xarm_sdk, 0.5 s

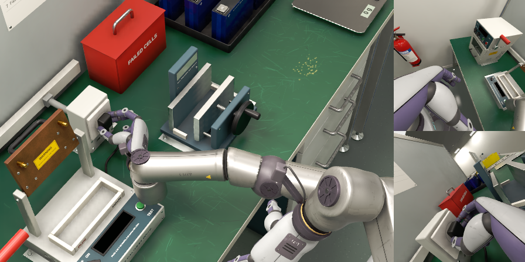R 837 -203 921, 96 -15 -25, -15 -99 3, 29, tips 16 29 136, 25 75 137, 5 74 136, -11 28 71. L 335 124 1226, 42 -47 -78, -18 -88 44, 106, tips 17 12 136, 28 -115 137, 5 -116 138, -18 -116 134. Camera 200 662 2227, 25 -56 -79, -92 -39 -1
right.set_servo_cartesian([837.3, -203.4, 920.7, 173.0, -75.3, -1.6])
right.set_gripper_position(233)
right.move_thumb(15.6, 28.9, 136.0)
right.move_index(24.6, 74.6, 137.1)
right.move_middle(5.5, 74.1, 136.3)
right.move_ring(-11.0, 27.8, 71.4)
left.set_servo_cartesian([334.6, 124.4, 1226.1, 150.7, -27.0, 2.6])
left.set_gripper_position(850)
left.move_thumb(16.5, 12.1, 135.8)
left.move_index(28.4, -114.9, 137.3)
left.move_middle(5.5, -115.6, 137.8)
left.move_ring(-17.6, -116.1, 133.8)

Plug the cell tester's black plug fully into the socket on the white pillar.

right.set_servo_cartesian([839.4, -204.3, 920.7, 172.3, -75.4, -0.4])
right.set_gripper_position(116)
right.move_thumb(22.2, 72.5, 116.2)
right.move_index(22.7, 50.7, 128.6)
right.move_middle(5.5, 51.1, 126.1)
right.move_ring(-10.8, 27.9, 71.5)
left.set_servo_cartesian([335.9, 124.1, 1225.7, 150.7, -26.9, 2.6])
